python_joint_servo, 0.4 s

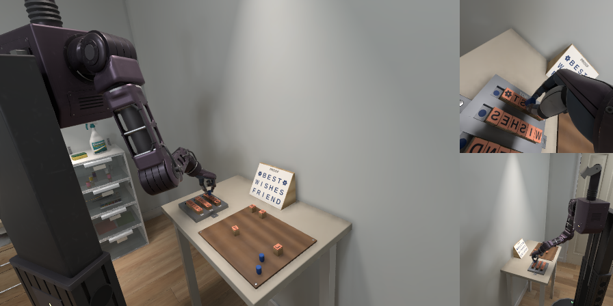R joints -6 17 -25 100 -22 -72 70, 380 -179 59, 0 0 -100, 80 -60 0, 3, tips 13 28 105, 13 50 105, 6 37 55, -8 36 48, -18 35 44. Torso joints 894. Base. Camera -355 -658 491, 85 42 -30, 41 -91 -11
arm.servo_j([-0.113, 0.300, -0.443, 1.752, -0.388, -1.264, 1.230])
arm.gripper.move(0.003)
arm.move_thumb(0.013, 0.028, 0.105)
arm.move_index(0.013, 0.050, 0.105)
arm.move_middle(0.006, 0.037, 0.055)
arm.move_ring(-0.008, 0.036, 0.048)
arm.move_little(-0.018, 0.035, 0.044)
torso.move(0.894)
base.move(0.000, 0.000, 0.000)

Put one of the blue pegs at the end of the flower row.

arm.servo_j([0.014, 0.155, -0.495, 1.576, -0.465, -1.266, 1.246])
arm.gripper.move(0.000)
arm.move_thumb(0.014, 0.034, 0.103)
arm.move_index(0.014, 0.044, 0.103)
arm.move_ring(-0.008, 0.035, 0.049)
arm.move_little(-0.018, 0.034, 0.045)
